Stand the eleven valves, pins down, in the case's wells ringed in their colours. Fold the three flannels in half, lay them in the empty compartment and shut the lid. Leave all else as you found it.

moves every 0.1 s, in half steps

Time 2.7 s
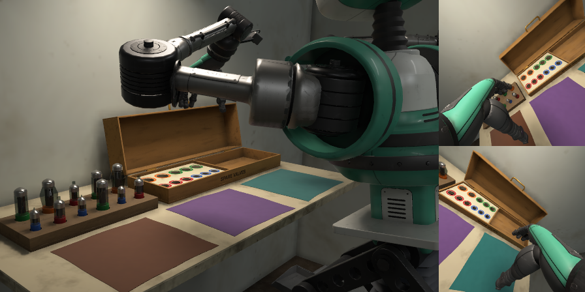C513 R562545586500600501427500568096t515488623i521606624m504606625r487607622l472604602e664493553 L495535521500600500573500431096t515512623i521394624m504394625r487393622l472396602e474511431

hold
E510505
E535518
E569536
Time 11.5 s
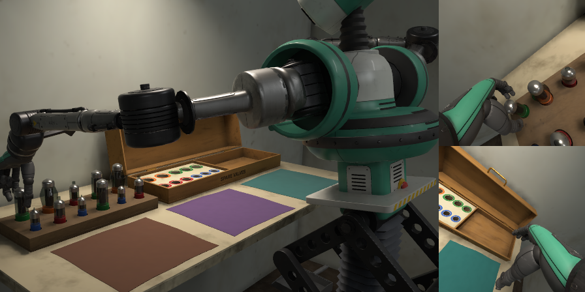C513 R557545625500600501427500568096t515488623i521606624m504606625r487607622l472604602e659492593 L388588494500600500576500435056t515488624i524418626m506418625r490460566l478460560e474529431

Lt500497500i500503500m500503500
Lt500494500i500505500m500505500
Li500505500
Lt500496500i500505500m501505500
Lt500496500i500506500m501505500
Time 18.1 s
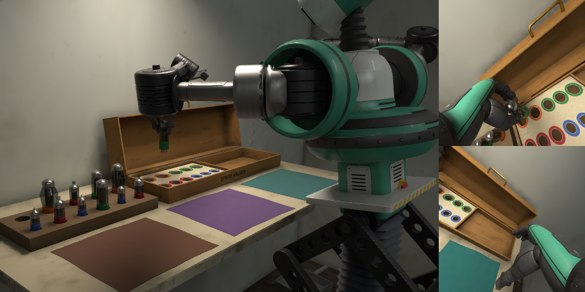C513 R557545625500600501427500568096t515488623i521606624m504606625r487607622l472604602e659492593 L463561583500600499577499436022t515475625i524439626m506438625r490457556l478458551e472523482

L559516577e533504577
L557518578e539504577
L557518578e545504576
L556520576e549506570
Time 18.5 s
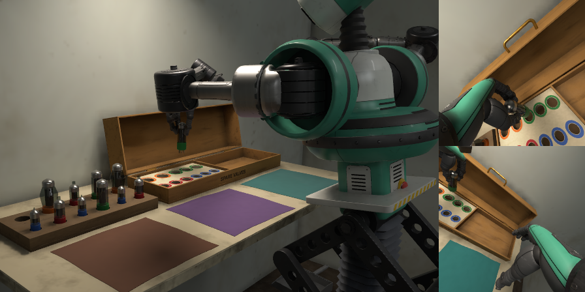C513 R557545625500600501427500568096t515488623i521606624m504606625r487607622l472604602e659492593 L476565599500600499577499436022t515475625i524439626m506438625r490457556l478458551e480524499

L550516568e549504564
L543518556e544504553
L529526538
L516530522
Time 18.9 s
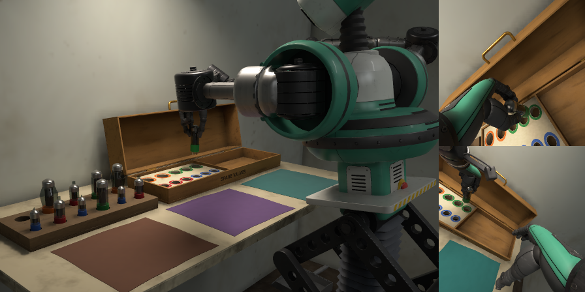C513 R557545625500600501427500568096t515488623i521606624m504606625r487607622l472604602e659493593 L485569611500600499577499436022t515475625i524439626m506438625r490457556l478458551e490525511

L506528508
L501522502
L500512500
L502504499
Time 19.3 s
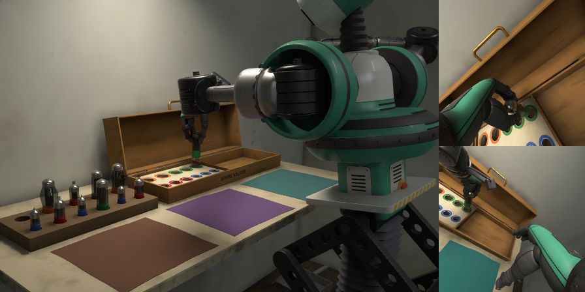C513 R557545625500600501427500568096t515488623i521606624m504606625r487607622l472604602e659493593 L485574613500600500577500436022t515475625i524439626m506438625r490457556l478458551e491527512

hold
hold
L498506501m500503499
L497514503
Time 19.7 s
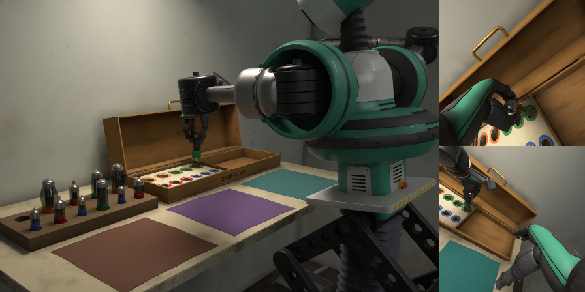C513 R557545625500600501427500568096t515488623i521606624m504606625r487607622l472604602e659493593 L485575613500600500577500436022t515475625i524439626m506438625r490457556l478458551e491528512

L497520503
L499520503
L500520500
L500520500
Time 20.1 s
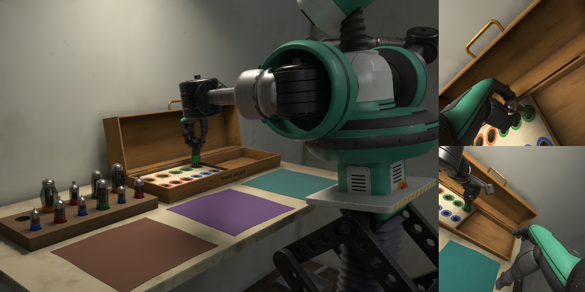C513 R557545625500600500427500568096t515488623i521606624m504606625r487607622l472604602e659493593 L485579613500600500577500436022t515475625i524439626m506438625r490457556l478458551e492530512

L499518498
L500514500
hold
hold
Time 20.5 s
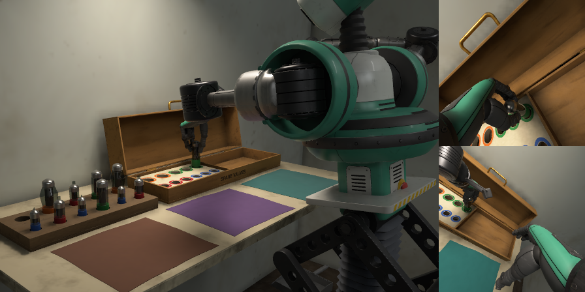C513 R557545625500600501427500568096t515488623i521606624m504606625r487607622l472604602e659493593 L485582613500600500577500436022t515475625i524439626m506438625r490457556l478458551e492531512

hold
hold
L499504498
L499510498
L502512499
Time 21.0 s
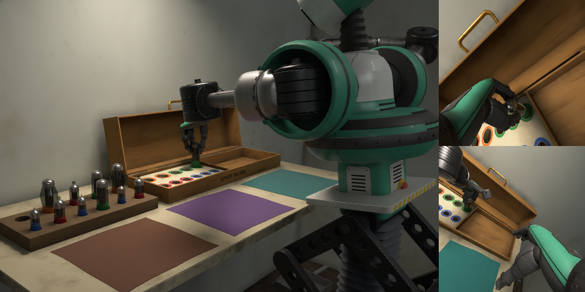C513 R557545625500600501427500568096t515488623i521606624m504606625r487607622l472604602e659493593 L485584613500600500577500436022t515475625i524439626m506438625r490457556l478458551e492532512

L502512499
L502510499
L499508498
L500504500
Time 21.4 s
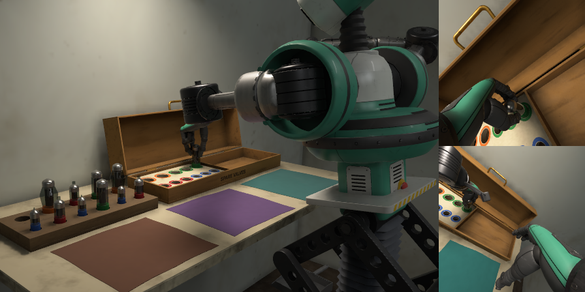C513 R557545625500600501427500568096t515488623i521606624m504606625r487607622l472604602e659493593 L485586613500600500577500436022t515475625i524439626m506438625r490457556l478458551e493533512

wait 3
Lt501492498i499506498m500502499
Lt501500500i500501500m500501500
Lt500501500i500499500m500499500
Lt500501500i500498500m500498500
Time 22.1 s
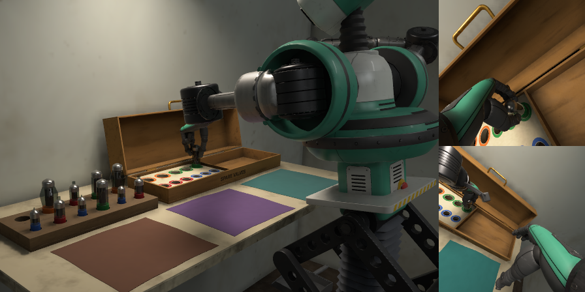C513 R557545625500600501427500568096t515488623i521606624m504606625r487607622l472604602e659493593 L485586613500600500577500436025t515477625i525437626m506437625r490457556l478458551e493533512

Lt500501500i500498500m500497500
Lt500502500i500497500m500497500
L499500498t500507500i499489500m500491500r500502503l501502502
Li499489499m500490500r500501503l500501503
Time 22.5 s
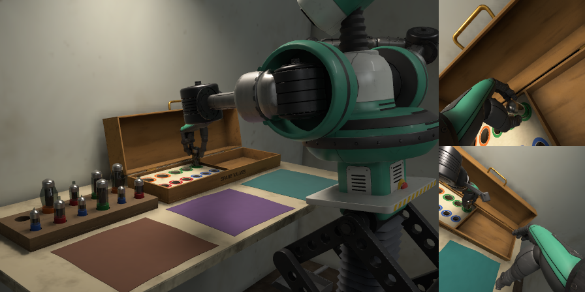C513 R557545625500600501427500568096t515488623i521606624m504606625r487607622l472604602e659493593 L485586613500600500577500436037t515481625i524430626m506430625r490458557l478459552e493533512

Lt500503500r500502506l501502505
Lr500500504l500501504
Lt500499500r500501503
Lr500500502l500500502
Lr500500502
Lt500499500r500500502l500500502
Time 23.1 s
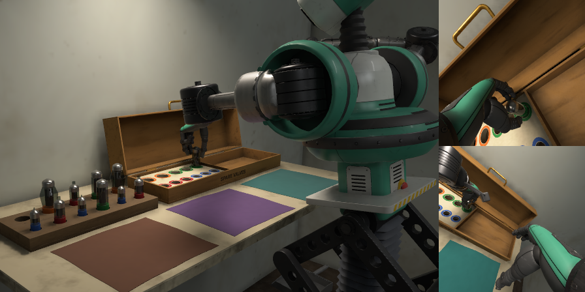C513 R557545625500600501427500568096t515488623i521606624m504606625r487607622l472604602e659493593 L485586613500600500577500436043t515482625i524425625m506425625r490459564l478460558e493533512

Lr500500502
Ll501500501
Lr500501501
L500492500r500501501
L500480500l500501500
L500462500e496478500
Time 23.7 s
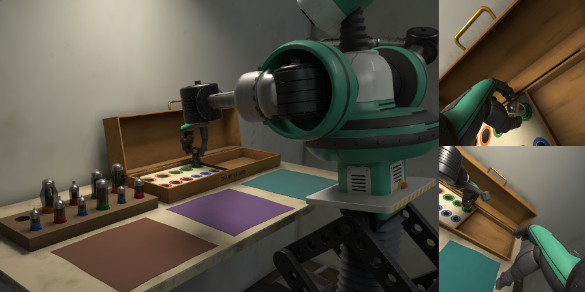C513 R557545625500600501427500568096t515488623i521606624m504606625r487607622l472604602e659493593 L485584613500600500577500436043t515482625i524425625m506425625r490460566l479461559e492532512

L500446500e496470500
L496436495e491470495
L491434484e481472486
L478446464e464478467
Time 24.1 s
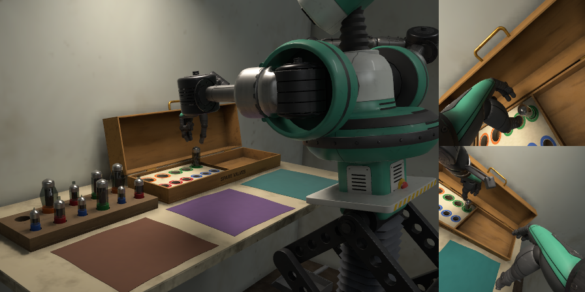C513 R557545625500600500427500568096t515488623i521606624m504606625r487607622l472604602e659492593 L484572612500600500577500436043t515482625i524424625m506425625r490460566l479461559e490526511

L462470440e448490439
L451488421e442500425
L448498411e443504416
L446498412e450504412
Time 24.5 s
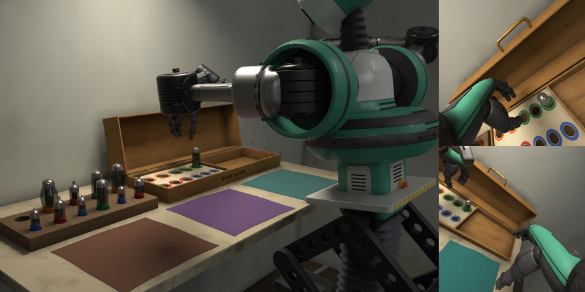C513 R557545625500600500427500568096t515488623i521606624m504606625r487607622l472604602e659493593 L475568597500600500577500436043t515482625i524424625m506425625r490460566l479461559e479525496

L446500412e458504411
L446500412e465502411
L448502411e471502410
L448500411e477502410
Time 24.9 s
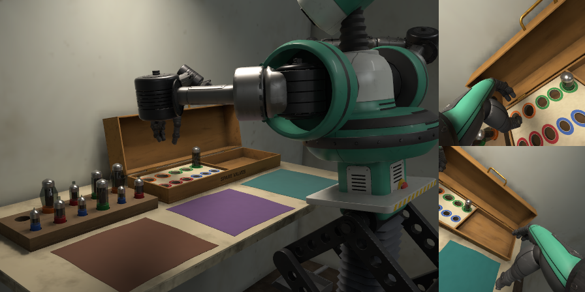C513 R557545625500600500427500568096t515488623i521606624m504606625r487607622l472604602e659493593 L463568579500600500577500436043t515482625i524424625m506425625r490460566l479461559e471526477

L446498412e484496411
L446500412
L448498411
L448498411
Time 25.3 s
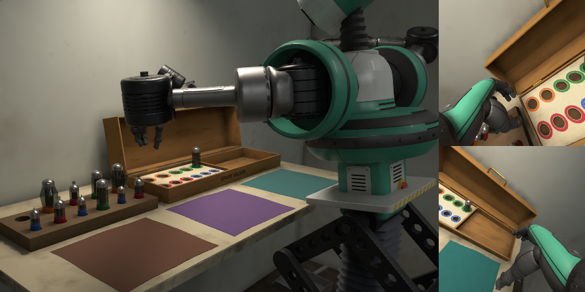C513 R557545625500600500427500568096t515488623i521606624m504606625r487607622l472604602e659493593 L452568560500600500577500436043t515482625i524424625m506425625r490460566l479461559e468526458

L448500411
L446500412
L446500412
L448500411
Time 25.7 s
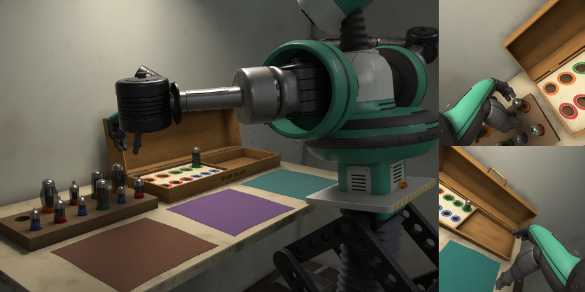C513 R557545625500600500427500568096t515488623i521606624m504606625r487607622l472604602e659493593 L441568542500600500577500436043t515482625i524424625m506425625r490460566l479461559e470525441

L448500411e523488430
L448498411e524486433
L445498410e526486439
L445500410498500501500
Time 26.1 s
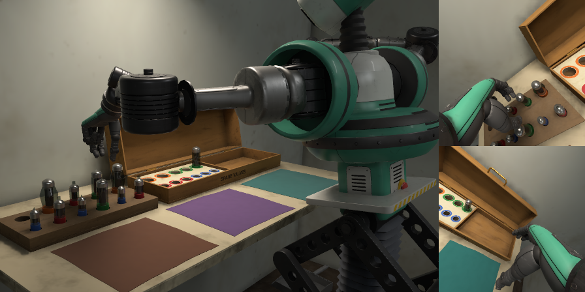C513 R557545625500600500427500568096t515488623i521606624m504606625r487607622l472604602e659493593 L429568523500600500576500436043t515482625i524424625m506425625r490460566l479461559e475523426

L446498412
L448500411
L448500411
L448500411
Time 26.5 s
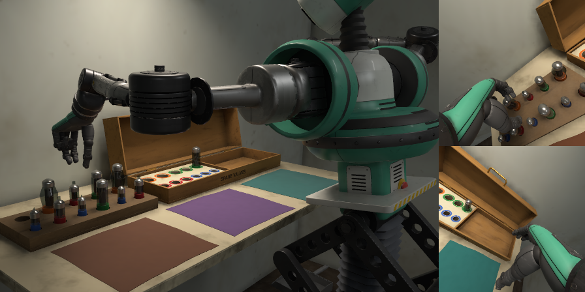C513 R557545625500600500427500568096t515488623i521606624m504606625r487607622l472604602e659492593 L418568505500600500576500435043t515482625i524424625m506425625r490460566l479461559e481521417

L448498411
L448500411
L449506415
L457516429
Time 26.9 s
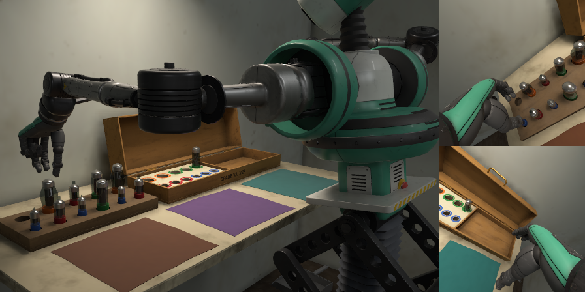C513 R557545625500600501427500568096t515488623i521606624m504606625r487607622l472604602e659492593 L408568489500600500576500435043t515482625i524424625m506425625r490460566l479461559e485520412

L469534448
L482550468
L492560486
L498562496
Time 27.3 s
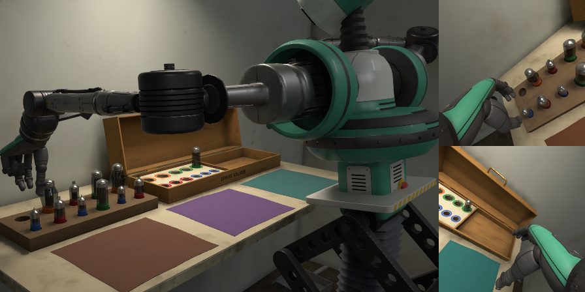C513 R557545625500600501427500568096t515488623i521606624m504606625r487607622l472604602e659492593 L402578480500600500576500435043t515482625i524424625m506425625r490460566l479461559e485521411

L502562499
L503552501
L500542500
L500532500
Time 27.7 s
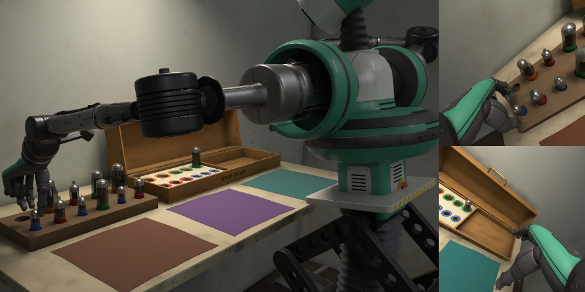C513 R557545625500600501427500568096t515488623i521606624m504606625r487607622l472604602e659492593 L402589480500600500576500436043t515482625i524424625m506425625r490460566l479461559e484522412

L500526500
L502516499
L502508499
hold
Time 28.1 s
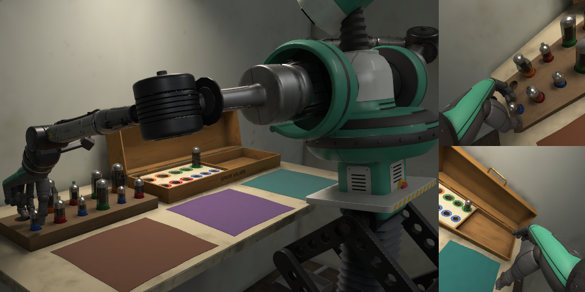C513 R557545625500600501427500568096t515488623i521606624m504606625r487607622l472604602e659492593 L402593479500600500577500436043t515482625i524424625m506425625r490460566l479461559e484523413

hold
hold
Lt500494500i500505500m500505500
hold
Lt500494500i500505500m500505500
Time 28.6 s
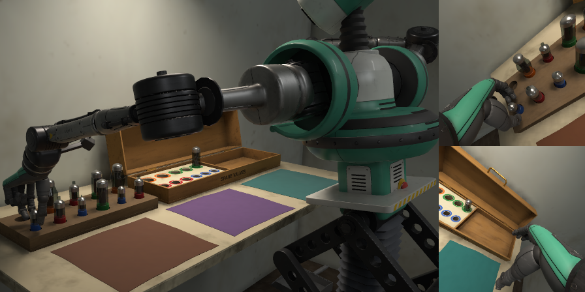C513 R557545625500600501427500568096t515488623i521606624m504606625r487607622l472604602e659492593 L402593479500600500577500436033t515477625i524429625m506429625r490460566l479461559e484523413

Lt500495500i500505500m500505500
Lt500495500i500504500m500505500
Lt500494500i500505500m500505500
Lt500494500i500505500m500505500
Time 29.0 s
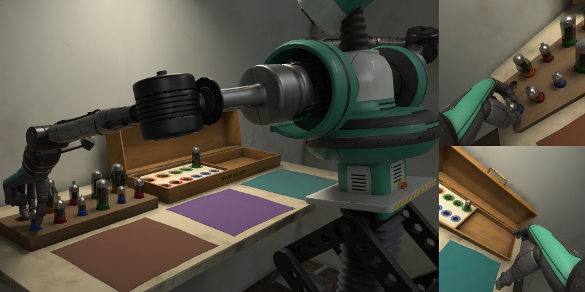C513 R557545625500600501427500568096t515488623i521606624m504606625r487607622l472604602e659492593 L402593479500600500577500436021t515470625i524434625m506435625r490460566l479461559e484523413

Lt500495500i500505500m500505500
Lt500494500i500505500m500505500
Lt499496500i500505500m500506500
Lt499499499i500505500m500500499
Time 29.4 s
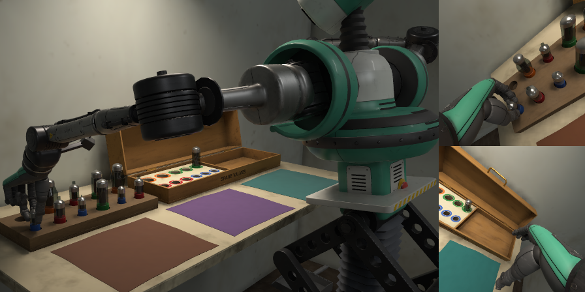C513 R557545625500600501427500568096t515488623i521606624m504606625r487607622l472604602e659492593 L402593479500600500577500436014t515468626i524440626m506439626r490460566l479461559e484523413

Lt500492497i499502499m500503498
Lt501485495i499503498m500505497r500500497l501499498
Lt502484495i499504498m500507497
Lt502488497i499504499m500506498r500500497l501500497
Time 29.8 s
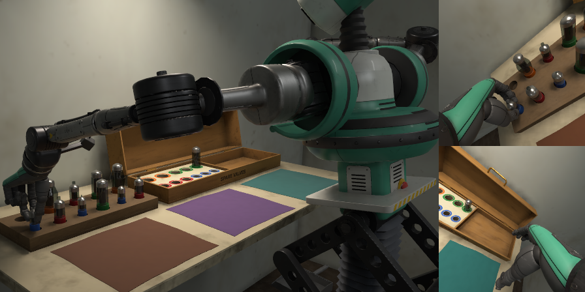C513 R557545625500600501427500568096t515488623i521606624m504606625r487607622l472604602e659492593 L402593479500600500577500436012t515466624i524439625m507439625r490460564l479460557e484523413

Lr500500497l500500498
Lr500500497l500500498
Li499506498m499507497r500500497l500500498
Lt501488496r500500497l501499498
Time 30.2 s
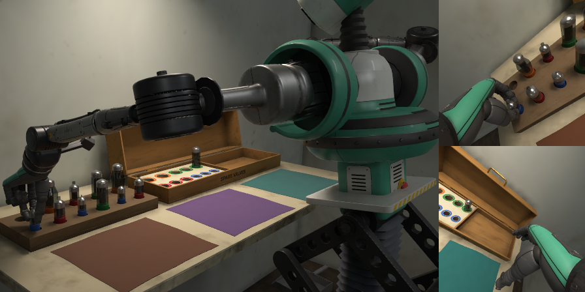C513 R557545625500600501427500568096t515488623i521606624m504606625r487607622l472604602e659492593 L402593479500600500577500436013t516466625i524439626m506438626r490460561l479461555e484523413

L500492500l501499498
L500480500t501487496r500499498l500499498
L500464500r500499498l500500498
L500456500
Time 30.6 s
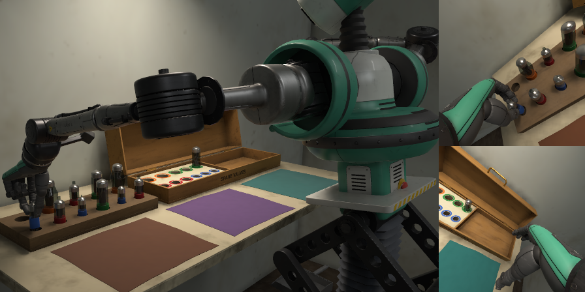C513 R557545625500600501427500568096t515488623i521606624m504606625r487607622l472604602e659492593 L402588480500600500577500436012t515466625i524439625m506439625r490459557l479460552e484522412

L500440500r499499499l500499499
L498422501
L507410512
L524412531r500499499
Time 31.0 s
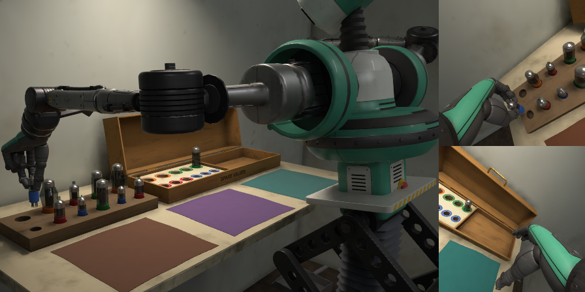C513 R557545625500600501427500568096t515488623i521606624m504606625r487607622l472604602e659492593 L403572481500600500576500436012t515466625i524439625m506439625r490459557l478459551e486520411

L542432554
L557464574t501486496i499506498m500507497r500498499
L567490587t501485495i499507498m500508497
L570500590
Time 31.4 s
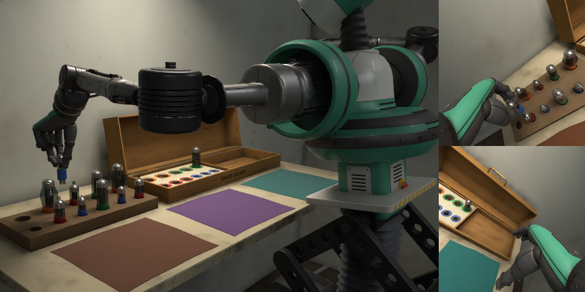C513 R557545625500600501427500568096t515488623i521606624m504606625r487607622l472604602e659492593 L416565496500600500577500436012t515466625i524439625m506439625r490457556l478458551e485520412

L572500589
L572500589e477504527
L570500590e472502538
L570498590502500499500
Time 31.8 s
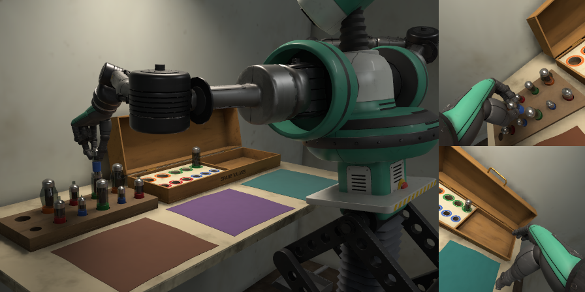C513 R557545625500600501427500568096t515488623i521606624m504606625r487607622l472604602e659492593 L431565515500600500577500436012t515466625i524439625m506439625r490457556l478458551e480521418

L570500590
L570500590
L570500590
L572500589
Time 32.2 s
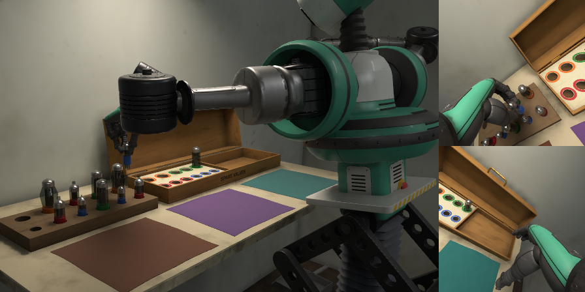C513 R557545625500600501427500568096t515488623i521606624m504606625r487607622l472604602e659493593 L446565533500600500577500436012t515466625i524439625m506439625r490457556l478458551e474523430

L572500589
L571500587e477504585
L571500587e482500590
L570498588
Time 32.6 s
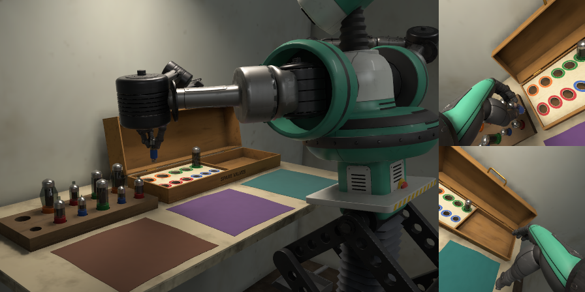C513 R557545625500600501427500568096t515488623i521606624m504606625r487607622l472604602e659492593 L461566551500600500577500436012t515466625i524439625m506439625r490457556l478458551e469525448

L570500590
L572498589
L571498587e508500601
L571500587e516496600
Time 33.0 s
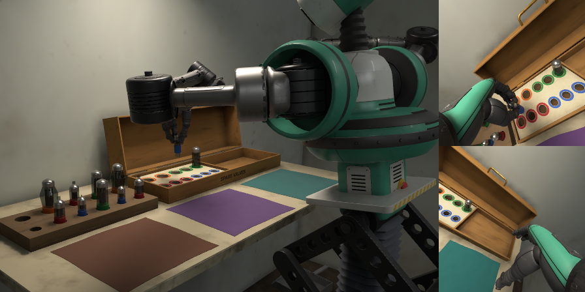C513 R557545625500600501427500568096t515488623i521606624m504606625r487607622l472604602e659493593 L476565570500600499577500436012t515466625i524439625m506439625r490457556l478458551e469526470

L570498588e523498601
L571500587e531500600
L571500587502500499500e539500597
L570498590e548496593
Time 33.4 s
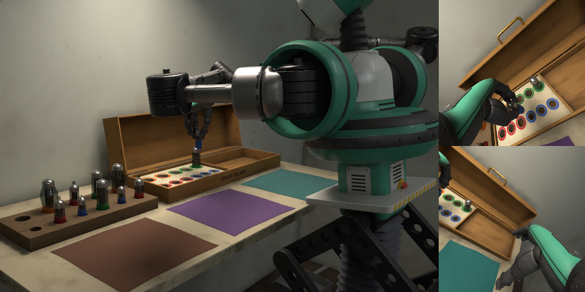C513 R557545625500600501427500568096t515488623i521606624m504606625r487607622l472604602e659493593 L491565588500600499577499436012t515466625i524439625m506439625r490457556l478458551e476525491

L564512579e550502583
L556536565e546512568
L538560545
L517572521
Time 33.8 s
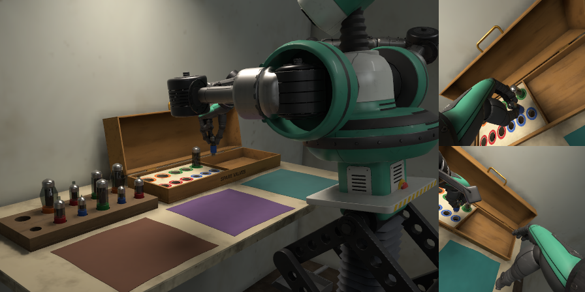C513 R557545625500600501427500568096t515488623i521606624m504606625r487607622l472604602e659493593 L501574601500600499577500436012t515466625i524439625m506439625r490457556l478458551e485528505

L503568503
L499550498
L499528498
hold
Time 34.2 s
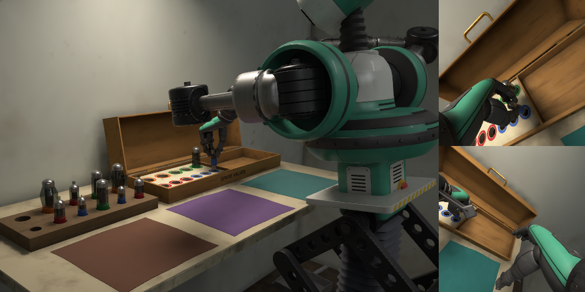C513 R557545625500600501427500568096t515488623i521606624m504606625r487607622l472604602e659493593 L501584601500600500577500436012t515466625i524439625m506439625r490457556l478458551e486533506

hold
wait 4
L499498498
hold
hold
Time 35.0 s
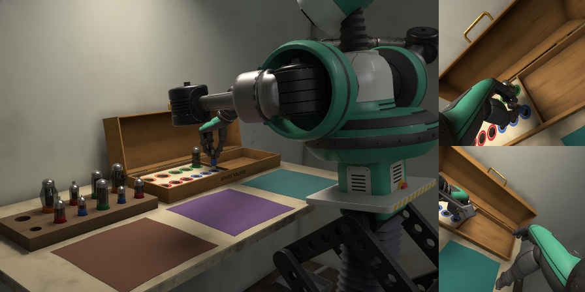C513 R557545625500600501427500568096t515488623i521606624m504606625r487607622l472604602e659493593 L501583601500600500577500436012t515466625i524439625m506439625r490457556l478458551e486533505

L500498500t502486496i499508497
hold
hold
L502502499502500504500
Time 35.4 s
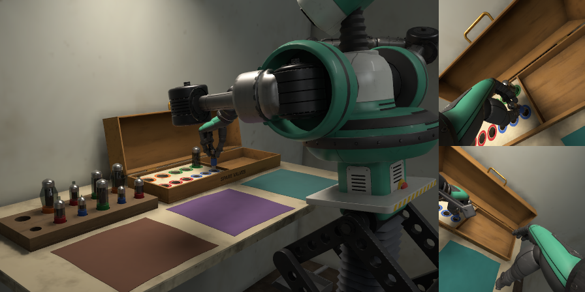C513 R557545625500600501427500568096t515488623i521606624m504606625r487607622l472604602e659493593 L501583601500600500577500436012t516466625i524440625m506439625r490457556l478458551e486533505

L504506498504500505500
L506508498504500505500
L505508496504500505500
L505510496
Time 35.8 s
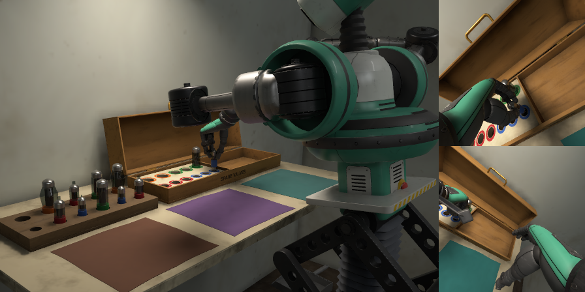C513 R557545625500600501427500568096t515488623i521606624m504606625r487607622l472604602e659493593 L502585601497600503577505436012t516466625i524440625m506439625r490457556l478458551e486534505

L504512498502500504500
L500514500
L500516500
L499516498e499500498
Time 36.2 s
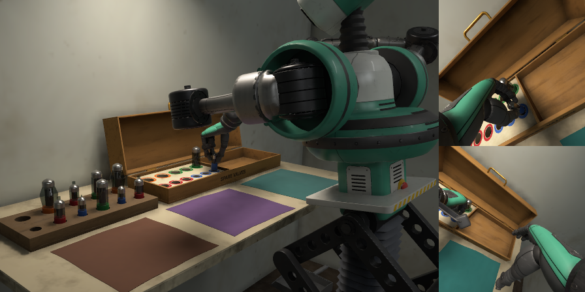C513 R557545625500600501427500568096t515488623i521606624m504606625r487607622l472604602e659493593 L502588600495600504577506436012t516466625i524440625m506439625r490457556l478458551e486536505

L502514499
L500514500
L502516499
L500514500
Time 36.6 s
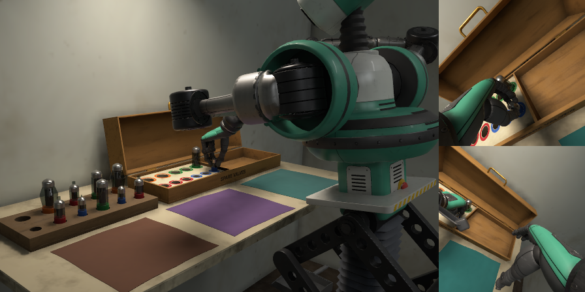C513 R557545625500600501427500568096t515488623i521606624m504606625r487607622l472604602e659493593 L502591600495600504577506436012t516466625i524440625m506439625r490457556l478458551e487536505

L500512500
hold
hold
hold
Lt501492498i499503499m500503499
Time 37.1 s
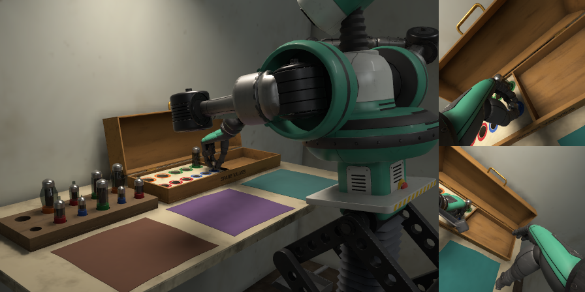C513 R557545625500600501427500568096t515488623i521606624m504606625r487607622l472604602e659493593 L502593600495600504577506436012t516466625i524440625m506439625r490457556l478458551e487537505

Lt500499500i500501500m500501500
Lt500501500i500499500m500499500
Lt500501500i500498500m500498500
Lt500502500i500498500m500498500
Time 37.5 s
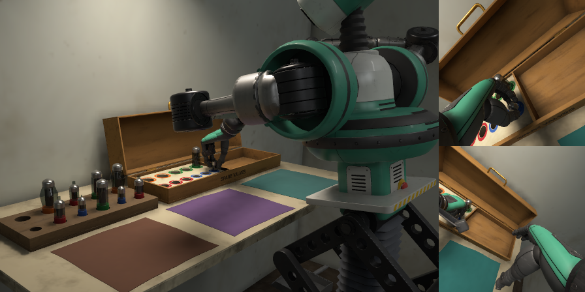C513 R557545625500600501427500568096t515488623i521606624m504606625r487607622l472604602e659493593 L502593600495600504577506436016t515469625i524438625m506437626r490457556l478458551e487537505

Lt500502500i500497500m500497500
Lt500508499i500492500m500492499r500502503l500501502
Lt500509499i500491500r500503504l500502505
Lt500507499i500494500r500502507l500501504
